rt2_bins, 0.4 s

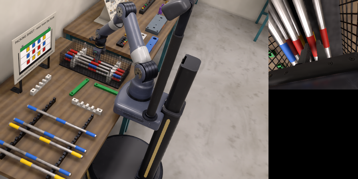R 464 -255 868, 0 0 -100, 0 -100 0, 19. Base. Camera -166 1386 2137, 14 -76 -64, -91 -35 21

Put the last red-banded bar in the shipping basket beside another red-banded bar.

0 127 128 126 128 129 128 177 128 128 128
